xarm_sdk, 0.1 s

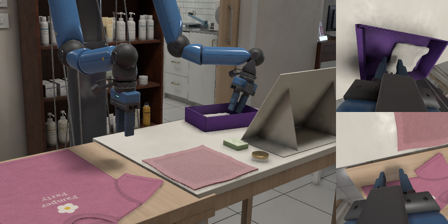R 507 -203 882, -1 0 -100, 100 -3 -1, 39. L 401 396 837, -8 -35 -93, -22 -91 36, 29. Base. Camera 1555 -871 1272, -76 60 -26, 62 79 2
right.set_servo_cartesian([507.3, -203.4, 881.8, -179.7, 0.1, 88.2])
right.set_gripper_position(355)
left.set_servo_cartesian([400.7, 396.2, 836.6, 158.9, 0.0, -13.5])
left.set_gripper_position(265)
base.move(0.0, 0.0, 0.0)

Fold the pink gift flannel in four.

right.set_servo_cartesian([507.3, -203.6, 881.7, -179.7, 0.1, 88.2])
left.set_servo_cartesian([400.2, 396.4, 851.6, 163.1, -0.4, -13.6])
left.set_gripper_position(292)
base.move(0.0, -0.1, 0.0)
